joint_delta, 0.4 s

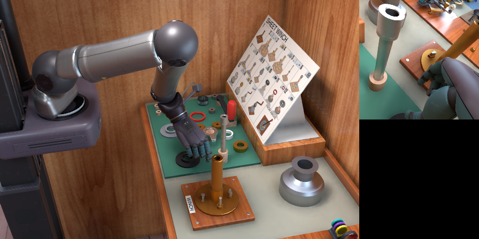R joints 27 71 45 123 59 -76 -5, 448 1 71, 19 8 -98, 38 -92 0, 32, tips 15 15 124, 15 79 126, 6 43 74, -10 40 66, -21 39 60. Torso joints 801. Base. Camera 206 -1041 954, 14 81 -57, 98 -19 -3

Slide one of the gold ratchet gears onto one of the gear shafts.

R360534537383509520378500t500500500i500500500m500500500r500500500l500500500 B500500500
